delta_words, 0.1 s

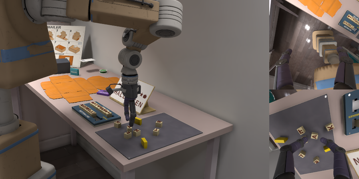R -14 466 1022, 0 100 0, -27 0 96, 35, tips 0 -26 146, 0 25 147. L -518 147 1273, 0 100 0, 90 0 -44, 126, tips 0 75 146, 0 -74 147. Base. Camera 515, 0 32 95, 100 -1 0

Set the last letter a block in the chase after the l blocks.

R down 7 cw 6 open 1t500500500i500501500 L right 0 tipaway 0 B500500500
